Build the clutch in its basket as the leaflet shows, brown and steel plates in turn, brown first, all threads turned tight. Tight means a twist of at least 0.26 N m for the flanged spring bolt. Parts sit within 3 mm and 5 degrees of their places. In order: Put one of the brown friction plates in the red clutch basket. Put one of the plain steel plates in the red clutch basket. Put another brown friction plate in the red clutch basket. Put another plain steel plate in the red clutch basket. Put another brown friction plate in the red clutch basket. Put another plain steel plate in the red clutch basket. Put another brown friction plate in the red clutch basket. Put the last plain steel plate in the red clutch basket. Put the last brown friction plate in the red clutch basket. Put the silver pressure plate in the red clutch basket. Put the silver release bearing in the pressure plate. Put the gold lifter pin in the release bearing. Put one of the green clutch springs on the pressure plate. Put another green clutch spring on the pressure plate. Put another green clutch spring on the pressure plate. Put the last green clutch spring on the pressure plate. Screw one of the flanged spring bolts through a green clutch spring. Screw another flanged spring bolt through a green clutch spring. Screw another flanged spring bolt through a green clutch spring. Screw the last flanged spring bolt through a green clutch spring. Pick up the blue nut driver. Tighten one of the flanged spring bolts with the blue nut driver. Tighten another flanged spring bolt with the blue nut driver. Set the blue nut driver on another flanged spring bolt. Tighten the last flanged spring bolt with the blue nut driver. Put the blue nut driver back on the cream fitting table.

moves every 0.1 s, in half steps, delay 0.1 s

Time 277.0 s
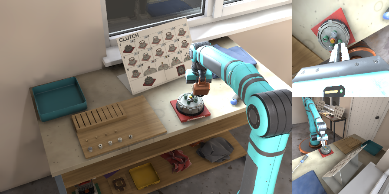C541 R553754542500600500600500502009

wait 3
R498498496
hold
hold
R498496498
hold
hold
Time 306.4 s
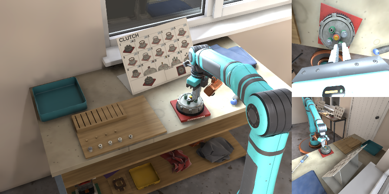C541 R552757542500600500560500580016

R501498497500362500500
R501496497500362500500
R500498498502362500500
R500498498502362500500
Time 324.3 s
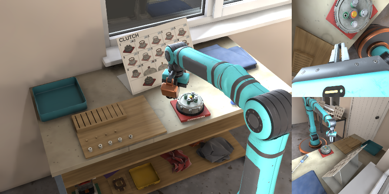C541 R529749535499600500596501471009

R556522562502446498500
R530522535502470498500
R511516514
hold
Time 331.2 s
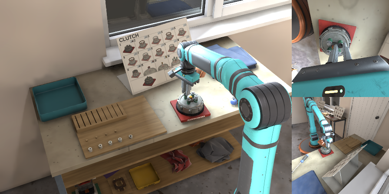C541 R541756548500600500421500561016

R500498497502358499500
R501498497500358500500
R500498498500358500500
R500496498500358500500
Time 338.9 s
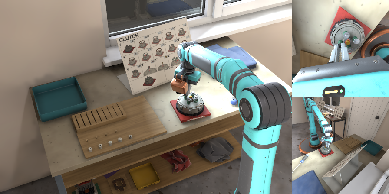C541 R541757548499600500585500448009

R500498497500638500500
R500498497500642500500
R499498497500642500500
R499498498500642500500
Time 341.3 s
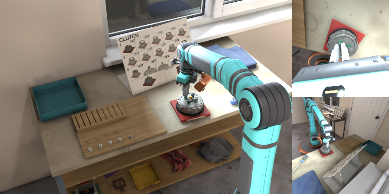C541 R541757548500600500566500575009

R500498497500500500507
R501498498500434500500
R499496497500386500500
R500496497500364500500
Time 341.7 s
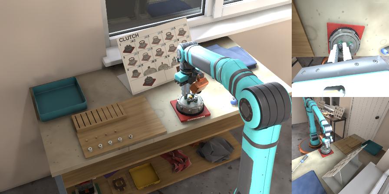C541 R541757548500600500572500570016

R500496497500358500500
R499498498500358500500
R499498498500358500500
R500498498502358500500
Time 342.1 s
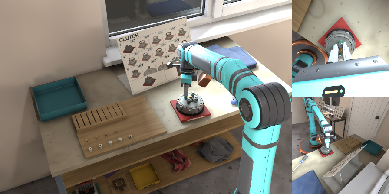C541 R541757548500600500498500600016

R500496498502358500500
R501496496502358501500
R499498497500358500500
R500498497500358500500
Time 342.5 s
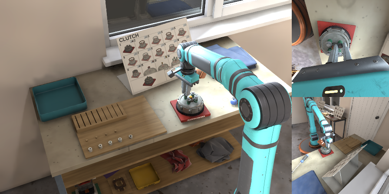C541 R541757548500600500425500566016

R500498497500358500500
R501496497500358500500
R500496498500358500500
R500498498502358500500
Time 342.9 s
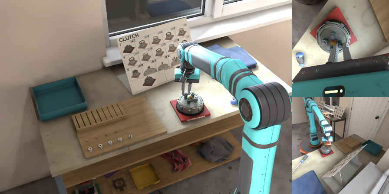C541 R541757548500600500401500488016

R500498498502358500500
R501498498500358500500
R500496497500358500500
R499498499500358500500
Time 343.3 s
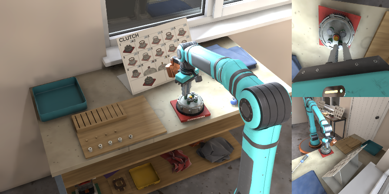C541 R541757548500600500442501419016

R501496497500358500500
R501498497500358500500
R500498498500358500500
R500498498500358500500
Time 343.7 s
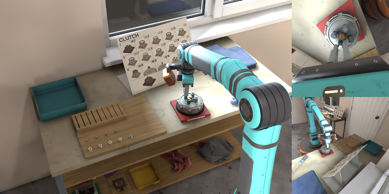C541 R541757548500600501510501401016

R499496497500358500500
R499496497500380500500
R500496497500422500500
R500498497
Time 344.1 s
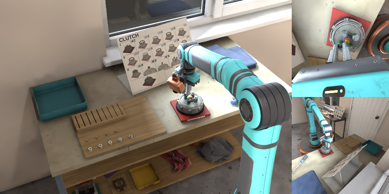C541 R541757548499600500579501439016

hold
hold
hold
R499498498500546500484
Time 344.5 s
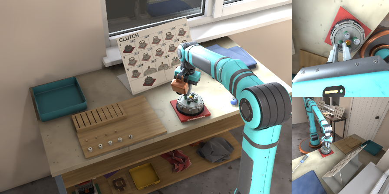C541 R541757548499600500588501452016

R499498498500592500500
R499498498500630500500
R500498497500640500500
R500498497500642500500
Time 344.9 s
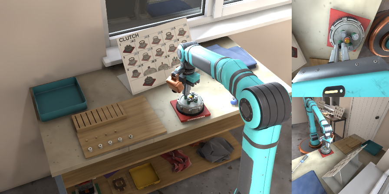C541 R541757548500600500553500415009

R499498497500642500500
R500498498500642500500
R500498498500642500500
R500498498502642500500
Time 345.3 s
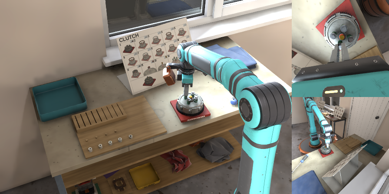C541 R541757548500600500473500404009

R499498498502642499500
R499498498502642499500
R499498499500642500500
R501498498502642501500
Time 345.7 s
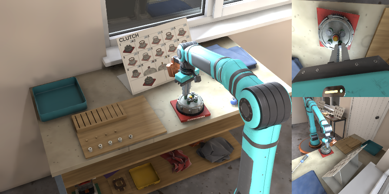C541 R541757548500600500411500455009

R501498498502642501500
R500498498502642500500
R500498498500642500500
R499498498500642500500
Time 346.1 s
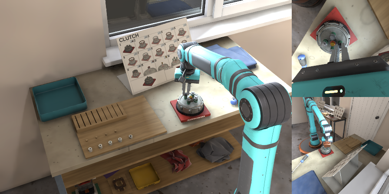C541 R541757548499600500403499526009

R499498498500642500500
R499498498500642500500
R501498498500642500500
R501498498500642500500
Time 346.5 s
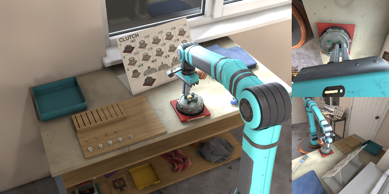C541 R541757548500600501454499589009

R501498498498642501500
R500498498498642502500
R500498498498642500500
R499498498500640500500
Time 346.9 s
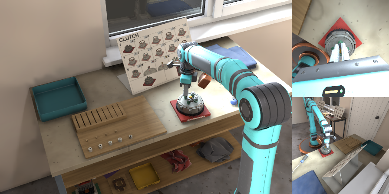C541 R541757548500600500534500594009

R499498498500606500500
R500498497500558500510
R500498497500484500507
R501498498500422500500
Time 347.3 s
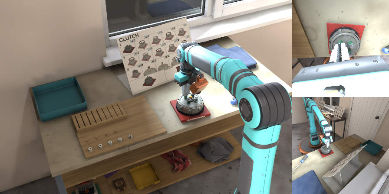C541 R541757548500600500584500554013

R501496498500380500500
R500496497500364500500
R499496498500358500500
R499498498502358499500
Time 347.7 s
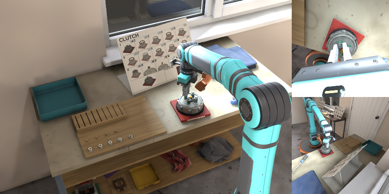C541 R541757548500600500535500594016

R500498498502358500500
R500498496502358500500
R501496496500358500500
R501496498500358500500
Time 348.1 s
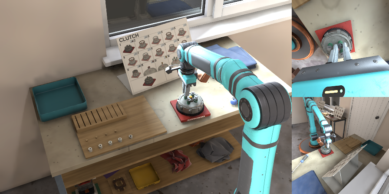C541 R541757548500600500463500593016

R501498498500358500500
R500498497500358500500
R501498497501358502500
R499496496503358501500
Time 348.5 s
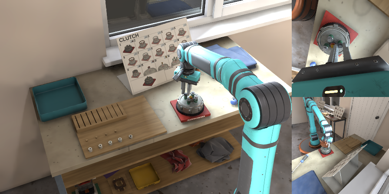C541 R541757548500600500407500536016

R500496498502358500500
R500496498502358500500
R501498498500358500500
R501498498500358500500
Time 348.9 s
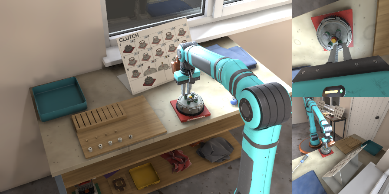C541 R541757548500600501411500455016

R500498497500358500500
R500498497500358500500
R501498497500358500500
R499498498500358500500
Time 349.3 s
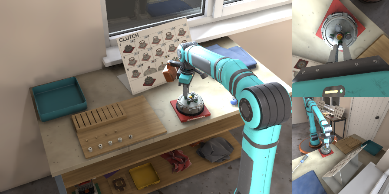C541 R541757548500600500483500401016

R500496498500358500500
R498496498500358500500
R501496498500358500500
R499498497501386498500
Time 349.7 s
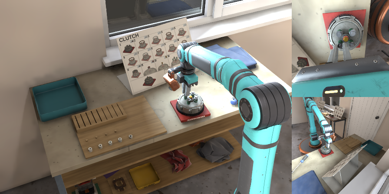C541 R541757548500600500562500421016

R500498497501432499484
R500498497500500500500
R499498498500566500500
R499498498500614500500
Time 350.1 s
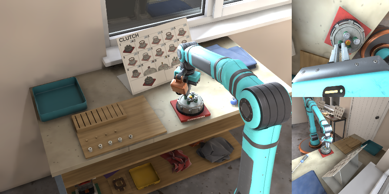C541 R541757548500600500586500449009

R499498498500636500500
R500498497500642500500
R499498497502642501500
R499498497502642501500
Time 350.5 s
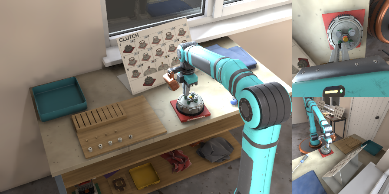C541 R541757548500600500532500405009

R500498498502642502500
R500498498500642502500
R499498498501642502500
R499498498500642500500
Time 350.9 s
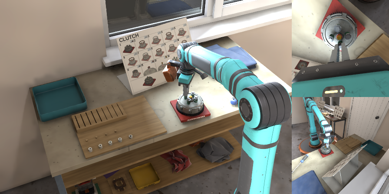C541 R541757548500600500443500418009

R499498498500642500500
R498498499500642500500
R500498500500642500500
R500498498500642498500
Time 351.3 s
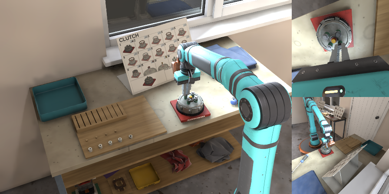C541 R541757548499600500403499476009

R500498498500642500500
R500498498500642500500
R499498498500642500500
R500498500500642500500
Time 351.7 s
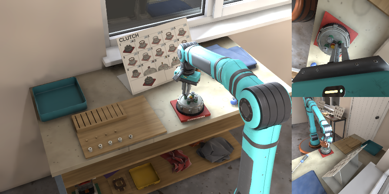C541 R541757548499600500417499556009

R501498499500642500500
R501498498500642500500
R501498498500642500500
R500498498498642500500
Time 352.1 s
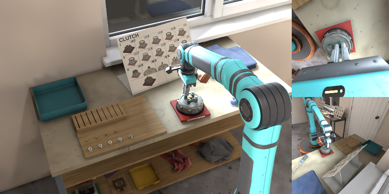C541 R541757548499600501485499599009

R500498498498642500500
R499498498498642501500
R499498498500622500500
R500498497500578500500
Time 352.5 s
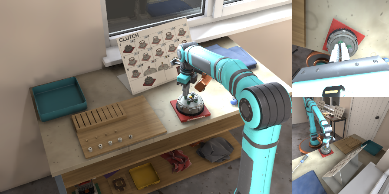C541 R541757548500600500563500578009

hold
hold
hold
hold
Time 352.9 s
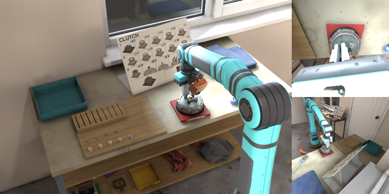C541 R541757548500600500585500552009

R501498498500456500510
R501498498500410500507
R499498497500376500500
R500496497500366500500
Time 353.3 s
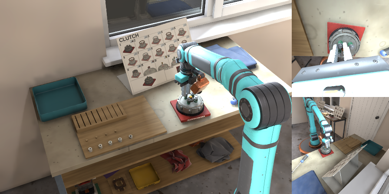C541 R541758548500600500573500568016

R499496498500362500500
R499496498502362499500
R500498498502362500500
R500498496502362500500
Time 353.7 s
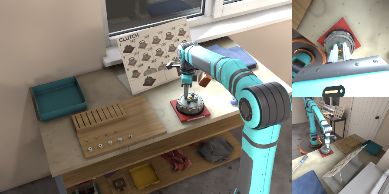C541 R541758548500600500493500600016

R501498496500362500500
R501498498500362500500
R501496498500362500500
R500496497501362501500
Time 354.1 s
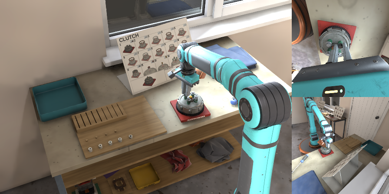C541 R541758548500600500423500564016

R501496497503362501500
R499498498502364499500
R500498498502364500500
R500498498500362500500
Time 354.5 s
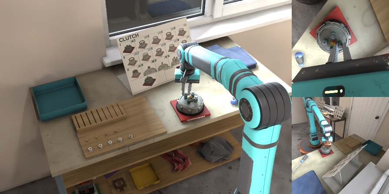C541 R541757548500600500400500499016

R501498496500362500500
R501496498500362500500
R500496497500362500500
R499496499500362500500
